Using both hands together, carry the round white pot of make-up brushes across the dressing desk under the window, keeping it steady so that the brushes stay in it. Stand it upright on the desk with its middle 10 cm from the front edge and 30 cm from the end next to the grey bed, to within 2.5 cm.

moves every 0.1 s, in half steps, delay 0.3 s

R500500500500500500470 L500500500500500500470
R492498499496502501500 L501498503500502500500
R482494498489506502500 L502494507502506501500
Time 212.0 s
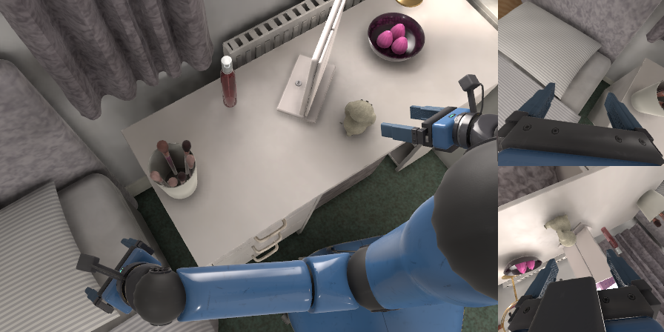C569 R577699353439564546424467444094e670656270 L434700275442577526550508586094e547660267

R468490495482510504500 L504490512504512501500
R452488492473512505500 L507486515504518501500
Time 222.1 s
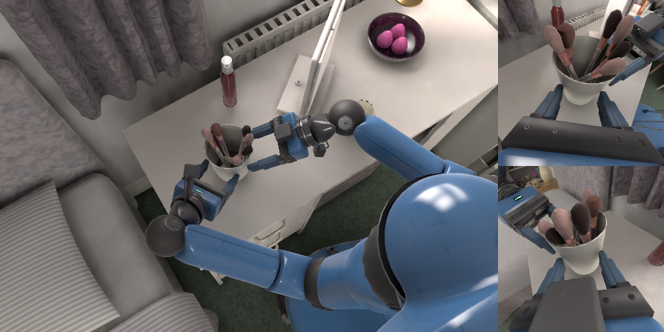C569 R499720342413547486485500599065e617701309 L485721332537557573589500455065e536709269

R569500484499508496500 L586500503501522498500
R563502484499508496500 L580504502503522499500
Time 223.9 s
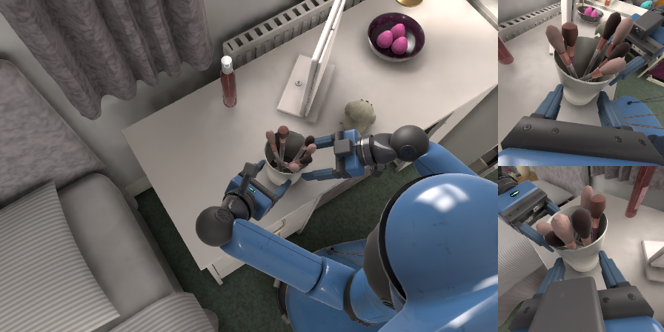C569 R530727340414552502503500600065e645710293 L513727332552556564578500437064e555709263

R563452497 L441488469500474500500
R554452498 L450488474500478500500
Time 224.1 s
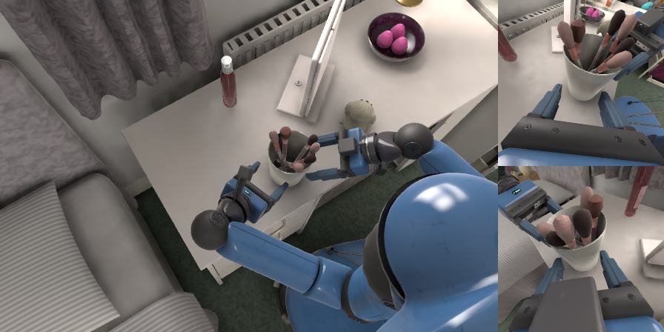C569 R534726340414552501502500600077e646710292 L510727330550555566579500439077e554710264

R540460499 L462488480498484499500
R521478501 L480494491
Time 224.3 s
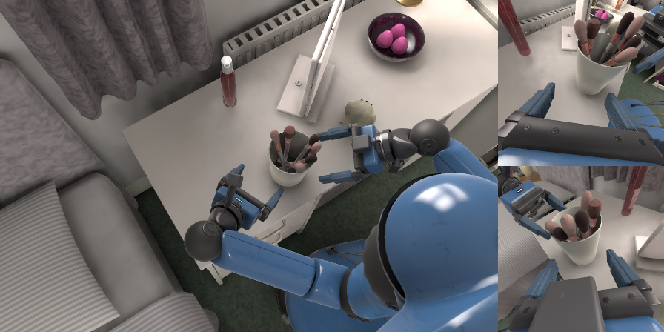C569 R541721340414552501501500600094e650710290 L504726327544555571585500447094e553710265

L494498498
R500498500
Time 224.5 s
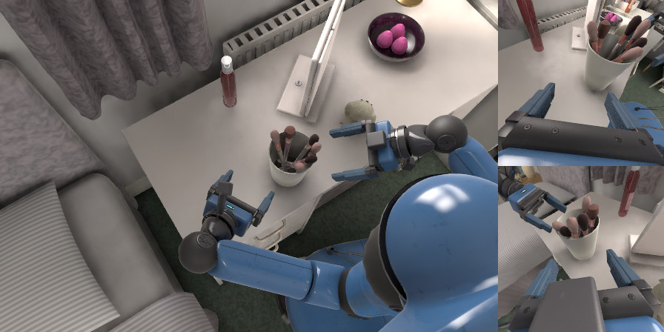C569 R546716340414551501501500600094e652710288 L498725324539555574589500454094e552710266

hold
hold
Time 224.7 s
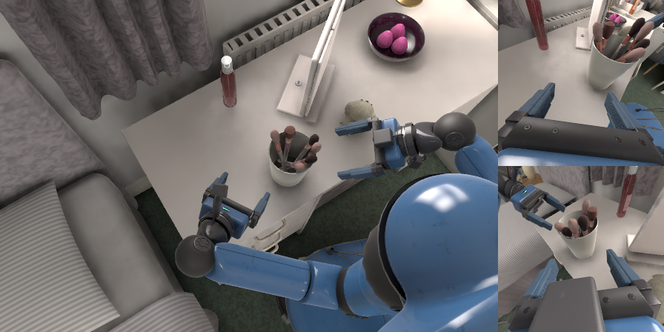C569 R548715340414552501501500600094e653710287 L497724323537556574589500455094e552710266

L500500500500498500500
hold
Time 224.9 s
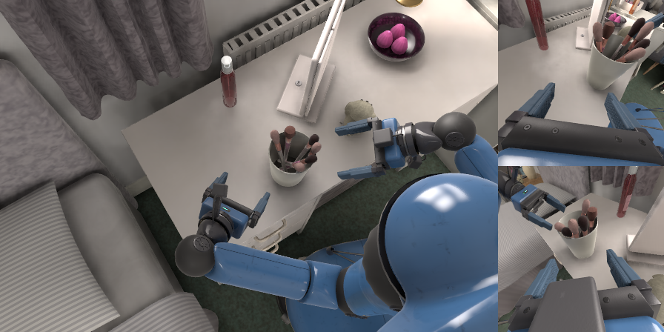C569 R548715340414552501501500600094e653710287 L497724323537556574589500455094e551710266

hold
hold
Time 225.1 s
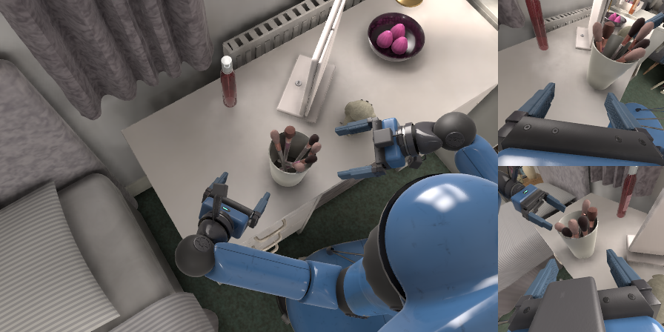C569 R548715340414552501501500600094e653710287 L497724323537556574589500455094e551710266

hold
hold
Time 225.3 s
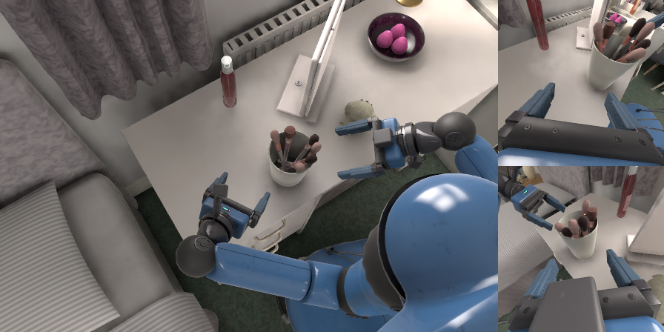C569 R548715340414552501501500600094e653710287 L497724323537556574590500456094e552710266

hold
hold
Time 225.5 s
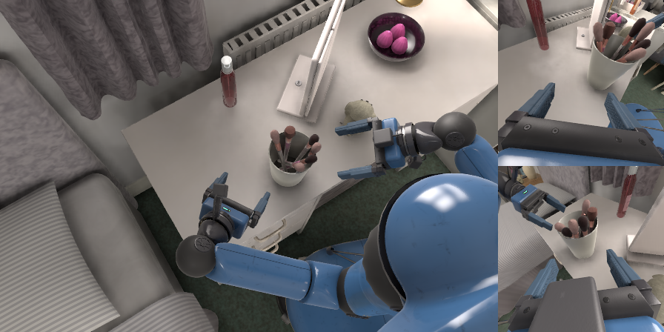C569 R548715340414552501501500600094e653710287 L497724323537556574590500456094e552710266

R500500500
hold
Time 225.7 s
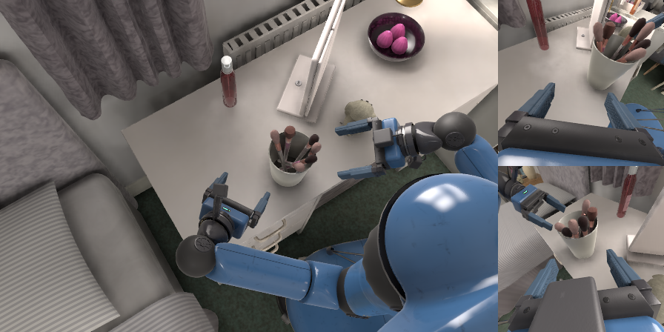C569 R548715340414552501501500600094e653710287 L497724323537556574590500456094e552710266

hold
hold
